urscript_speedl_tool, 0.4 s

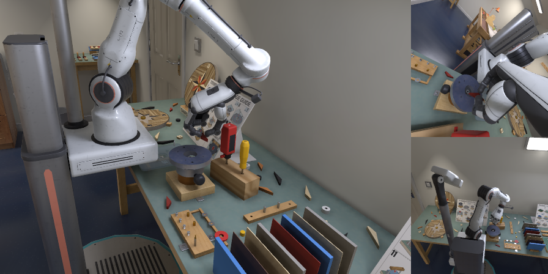R 5 414 922, -10 98 18, -98 -7 -17, 0, tips 24 49 154, 26 79 157, 9 62 97, -14 59 86, -31 57 78. Base. Camera 1434, 2 41 91, 100 -4 0

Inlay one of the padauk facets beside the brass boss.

speedl(in_tool([-0.242, 0.120, 0.062, -0.06, 0.04, -0.38]), a=5)
rq_move(254)
set_thumb([0.000, 0.000, 0.000])
set_index([0.000, 0.000, 0.000])
set_middle([0.000, 0.000, 0.000])
set_ring([0.000, 0.000, 0.000])
set_little([0.000, 0.000, 0.000])
set_base([0.000, 0.000, 0.000])
